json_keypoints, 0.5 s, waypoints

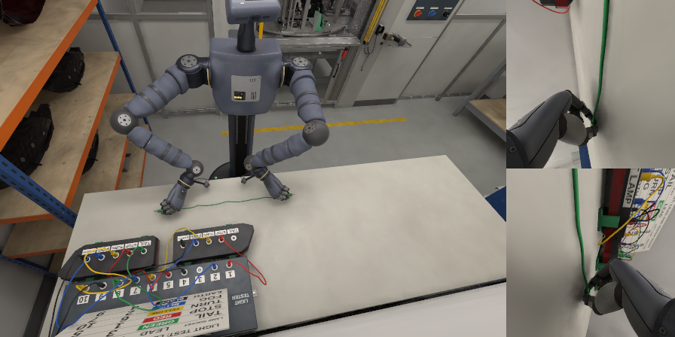R 497 -362 11, 10 -80 -59, 99 10 4, 0, tips 14 36 124, 16 59 126, 6 44 68, -10 40 61, -21 40 55. L 448 179 11, -5 81 -58, -99 -9 -5, 0, tips 14 -37 124, 16 -60 126, 7 -44 70, -10 -40 61, -21 -40 55. Base. Camera 966 -74 908, -60 10 -79, 8 99 6
{"right": {"points": [484.3, -265.8, 81.3, 486.8, -363.2, 10.7, 506.7, -361.3, 11.5], "thumb": [14.2, 36.1, 123.7], "index": [15.7, 58.6, 125.9], "middle": [6.3, 43.7, 68.5], "ring": [-9.7, 40.0, 60.6], "little": [-20.6, 39.7, 54.5]}, "left": {"points": [453.2, 81.7, 81.0, 437.8, 178.2, 10.5, 457.7, 180.0, 11.5], "thumb": [14.2, -36.8, 123.5], "index": [15.8, -59.5, 125.9], "middle": [6.5, -43.7, 69.6], "ring": [-9.8, -40.2, 61.1], "little": [-20.8, -40.2, 55.2]}, "base": [0.0, 0.0, 0.000]}

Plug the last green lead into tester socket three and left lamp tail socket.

{"right": {"points": [483.1, -265.1, 91.5, 484.8, -362.4, 20.6, 504.7, -360.5, 21.3], "thumb": [16.2, 51.1, 118.7], "index": [18.7, 39.6, 118.9], "middle": [6.4, 44.9, 63.2], "ring": [-9.7, 41.0, 57.2], "little": [-21.0, 40.5, 51.6]}, "left": {"points": [453.0, 81.1, 91.3, 436.8, 177.2, 20.6, 456.7, 179.0, 21.3], "thumb": [16.2, -50.9, 118.5], "index": [18.8, -40.5, 118.9], "middle": [6.6, -43.9, 63.3], "ring": [-9.8, -41.2, 57.1], "little": [-20.9, -40.4, 52.2]}, "base": [-0.1, 0.0, 0.000]}
